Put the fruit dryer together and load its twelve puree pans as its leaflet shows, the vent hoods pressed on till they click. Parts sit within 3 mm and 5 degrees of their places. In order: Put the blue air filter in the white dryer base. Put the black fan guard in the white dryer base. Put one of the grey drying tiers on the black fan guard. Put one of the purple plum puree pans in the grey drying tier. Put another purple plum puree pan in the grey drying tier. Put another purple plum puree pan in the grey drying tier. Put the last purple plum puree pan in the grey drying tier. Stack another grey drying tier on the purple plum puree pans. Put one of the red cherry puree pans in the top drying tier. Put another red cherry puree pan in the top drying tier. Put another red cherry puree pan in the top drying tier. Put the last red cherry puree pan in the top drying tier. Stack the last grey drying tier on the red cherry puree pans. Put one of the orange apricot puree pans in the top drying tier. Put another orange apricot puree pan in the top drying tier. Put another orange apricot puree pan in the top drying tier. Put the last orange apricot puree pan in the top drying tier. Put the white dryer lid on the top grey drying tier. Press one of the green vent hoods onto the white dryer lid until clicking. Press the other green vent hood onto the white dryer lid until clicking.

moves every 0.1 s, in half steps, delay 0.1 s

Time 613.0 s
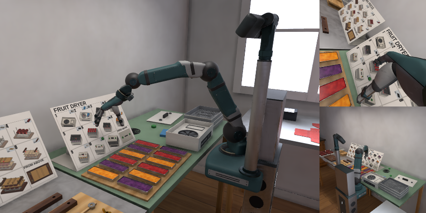C515 R443594516500600499400500495096t515488623i521606624m504606625e560531527

hold
R500498500
R500492500e500492500
R500484500e500484500
R500476500e500474500
R500470500e500468500
R500462500e500460500
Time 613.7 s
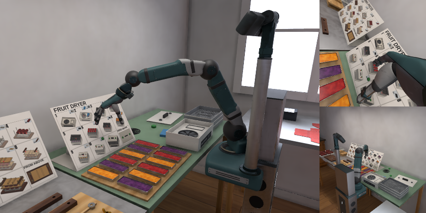C515 R443591516500600499400500495096t515488623i521606624m504606625e560528527

R502454500e500456500
R502448500e502454500
R500444500e502456500
R500450500e500456500
R500454500e500456500
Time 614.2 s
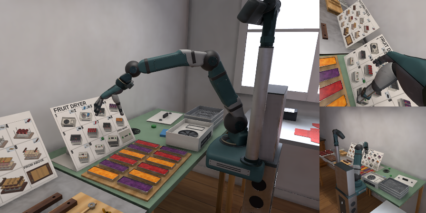C515 R443579516500600499400500495096t515488623i521606624m504606625e560517527

R500456500e500456500
R500454500e500456500
R500454500e500456500
R500458502e500456500
R500458502e500456500
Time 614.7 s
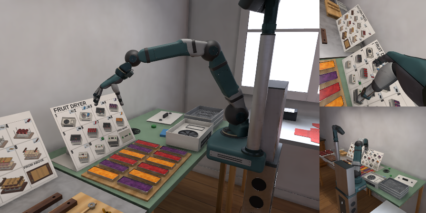C515 R443568516500600499400500495096t515488623i521606624m504606625e560506527

R500458500e500456500
R500458500e500456500
R500456500e500456500
R500456500e500456500
R500456500e500456500
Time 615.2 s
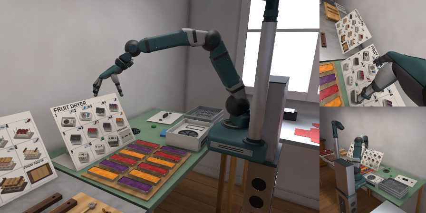C515 R443557516500600499400500495096t515488623i521606624m504606625e560494527

R500454500e500456500
R500454500e500456500
R500456500e500456500
R500456500e500456500
R500456500e500456500
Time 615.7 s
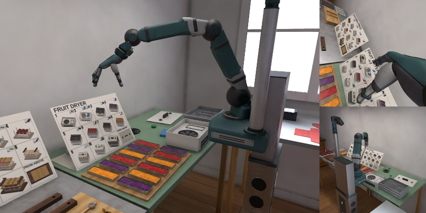C515 R443545516500600499400500495096t515488623i521606624m504606625e560483527

R502456500e500456500
R502458500e500456500
R500456500e500456500
R500456500e500456500
R500456502e500456500
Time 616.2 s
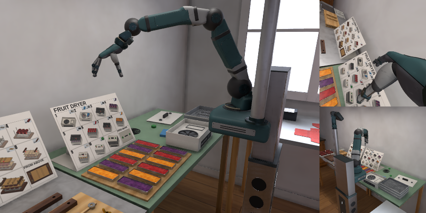C515 R443534516500600499400500495096t515488623i521606624m504606625e560472527

R500456502e500456500
R500456500e500456500
R500456500e500456500
R500456500e500456500
R500456500e500456500
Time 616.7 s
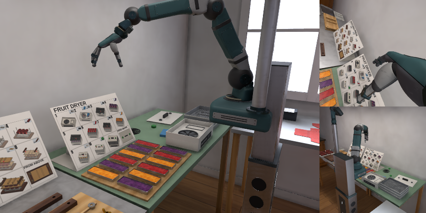C515 R443524516500600499400500495096t515488623i521606624m504606625e560460527

R500456500e500456500
R500460500e500456500
R500466500e500456500
R500472500e500462500
R502480500e500474500
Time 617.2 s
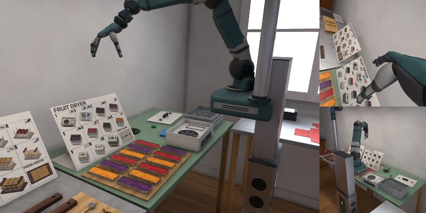C515 R443512516500600499400500495096t515488623i521606624m504606625e560449527

R502490500e500488500
hold
hold
hold
R503498490500498498500
R508498477501496494500
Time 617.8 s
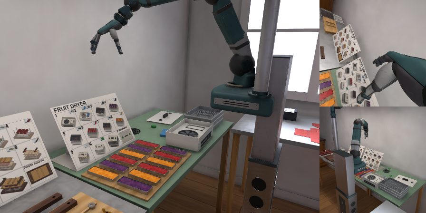C515 R443510516500600499400500495096t515488623i521606624m504606625e560446527

R516498457501492488500
R524498438502488482500
R532500419502484478500
R541500407504482474500
R548500400505480472500
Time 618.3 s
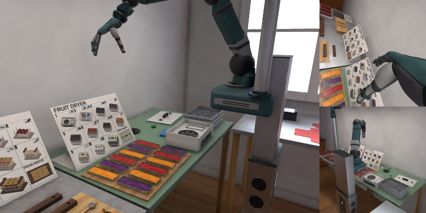C515 R449510504512599501402512487096t515488623i521606624m504606625e558447524

R552500398507478471500
R558500399507478469500
R562502399509478469500
R568502402511478471500
R571502406511478471500
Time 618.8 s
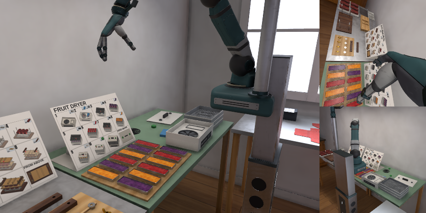C515 R463510480535593512412537471096t515488623i521606624m504606625e553451514

R575500411513478471500
R576502415515478469500
R576502421515478471500
R573504431514480475500
R563502446512482479500
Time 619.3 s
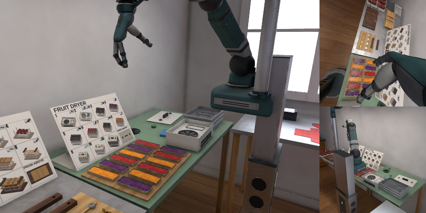C515 R483510459553579530431561461096t515488623i521606624m504606625e551457502

R552502461510486483500
R535500475507490489500
R522502484505494492500
R511500493
R504500498502500498500
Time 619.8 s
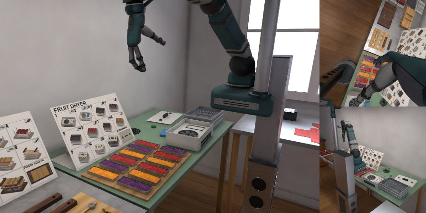C515 R495510450558570542444572459096t515488623i521606624m504606625e551460495

hold
R500500502
hold
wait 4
Rm500499500
Ri498500500m500485500
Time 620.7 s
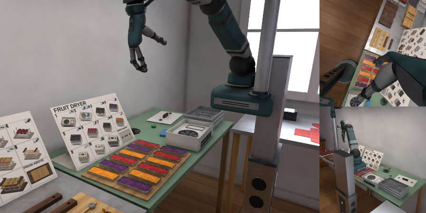C515 R496510449559568543445573460096t515488623i521606624m504606625e550461494

Ri496500500m500453485
Ri495500500m501445465
Rm502458453
Ri498500500m502482464
hold
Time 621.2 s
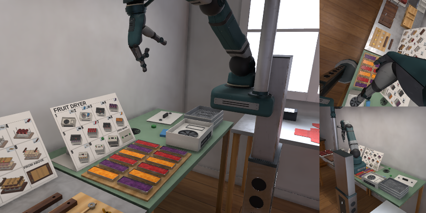C515 R496510449559568543445573460074t515488623i516605624m505549592e550461494

hold
hold
B498500497
B491500490
B481500478
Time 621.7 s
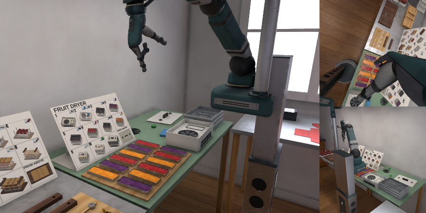C515 R496510450559568543445573460071t515488623i516606624m506543575e550461494

B470501465
R504498500 B461502453
B452502444
B444503437
B438504429
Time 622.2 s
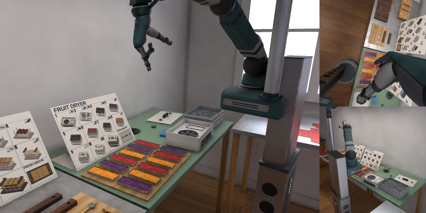C515 R501510457565568534440573468071t515488623i516606624m506543575e560461493

B433505422
R500500502 B430505419
B428505417
B429505418
B430505419
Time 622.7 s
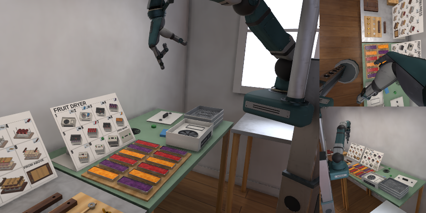C515 R514510468572568514433573487071t515488623i516606624m506543575e581461487

B433505422
B437505428
B444504436
R498500500 B451503446
R498500500 B460502456
